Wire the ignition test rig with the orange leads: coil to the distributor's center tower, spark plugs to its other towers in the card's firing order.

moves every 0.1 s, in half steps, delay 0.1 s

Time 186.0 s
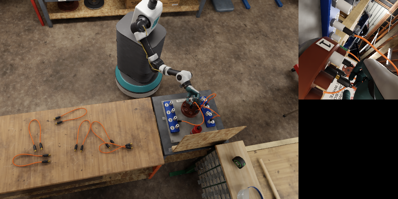C562 R620842418485517403599500485012t517528606i517567608m506543575r490540566l478539560e561870521

Rt500504500i501495500
Rt500503500i500495500
Ri500500499
Rt500498500i500499499
Rt501508495i502489494m500500499r500500499l501500499
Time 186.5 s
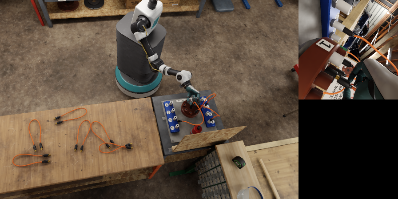C562 R620842418485517403599500485005t517532607i518561608m506544574r490540566l478539560e561870521

Rt502519488i504479487m500500497r500500497l501500497
Rt504526482i506475481
Rt504526482m500500497r500500497l501500497
Rt505529479i506474480m500500497r500500497l501501497
Rt504526482i506476482m500500497
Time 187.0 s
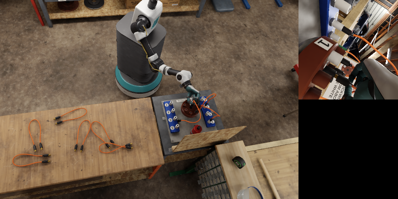C562 R620841418485517403599500485000t518538603i519554604m507544571r490540563l479539557e561870521

Rr500500497l500500498
Rt504526481i506475481m500500497r500501497l500500498
Rt504526479i506474480m500500497l500500498
Ri507473479m500500497r500501498l500501498
R500508503502500501500
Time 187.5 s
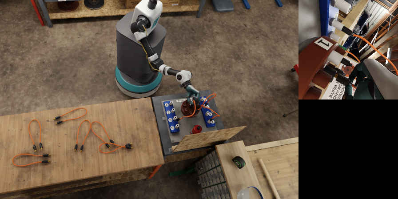C562 R619841418485517403599500485000t518540604i519555605m507545567r490541558l479540553e561870521

R502516501503500502500t505525480i507473478m500500497r500501498l500501499
R503526502506500502500t505527477i507474476m500500498l500501499
R506532502i507474475r500501499
R507534500506500502500i507473475r499502499
Rt506527475i508473473m500499499l500501500
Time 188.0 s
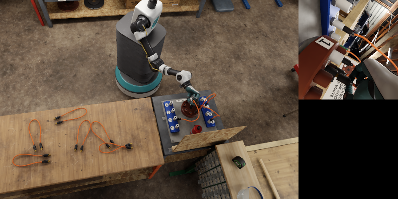C562 R619842417485517403599500485000t518543605i519551607m507546564r490542556l478541551e561870521

hold
hold
hold
R505540504505500504500
R508550503506498505500
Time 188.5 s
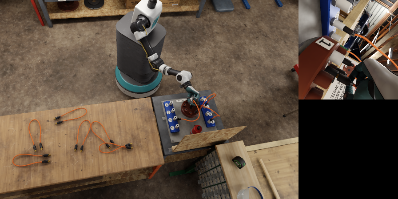C562 R619842417485518403599500485000t517543605i519551607m507546563r489543556l478542551e561869520

R509558501508498506500
R509566501508500506500
R509564501508500506500t507527475i508472473
R510560507t509527474
R508556506i508472472
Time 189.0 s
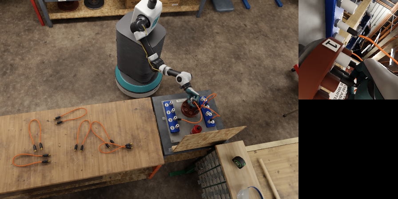C562 R620845416485520403599502485000t513544605i519551607m507546562r489544556l478542551e561869520

Rt512528474
Rt513525477i506478473
R504546515t513523479i506480475
R501524518502500501500
R498500523497500500500
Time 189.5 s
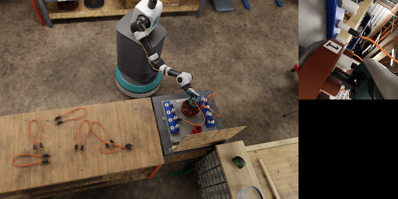C562 R620846415485521403599502485000t509553602i521541605m507546559r489544555l478542551e562868520

R495482524494500498500
R494468525492498497500
R494466525
hold
Rt513519480
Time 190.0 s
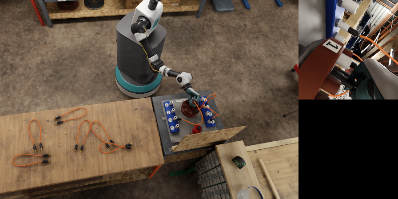C562 R620845415485518403599501485000t510555602i521541605m507546560r489544555l478542551e561870521

hold
hold
hold
R498484513500500497500t512516482i505483477r500499501
R499494504500500500500t508504492i502495489m500498506r500499502l500499501
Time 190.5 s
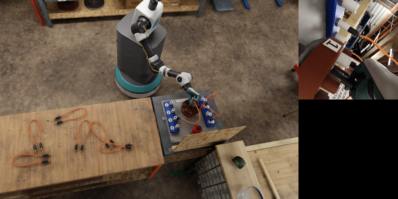C562 R620845415484517403599502484000t511556602i521541605m507546561r489544555l478542551e560871521

R499498504t506485503i498515501m500498510r500499505l501498504
R499498504t505473505i497525503m499498513r500498509l501496506
Rt504472505i497526502m499498514r501498509l501498507
Rt506476503i497522500m499500512r500499507
R500502500t505490500i499507500m500501509
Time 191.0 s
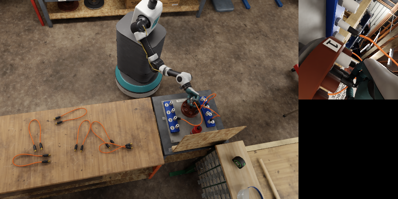C562 R620845416484516403599502484005t514533606i518562608m506543569r490541564l478539557e561870521

R500502500t503500499i500499500m500502508r500500501
R501502506501500498500t501504499i500496500
R500504510t499504500
R500504510m500503506
R499500509r500500499
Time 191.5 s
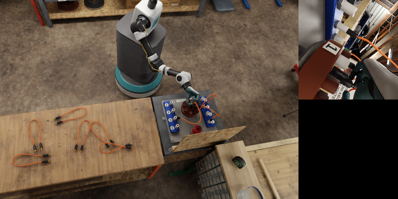C562 R620845418485517403599500485013t518527606i517567607m506543576r490540567l478539559e560871522

hold
R496494505m499501502
R498494503498500499500m499500499
Rm500499498
hold
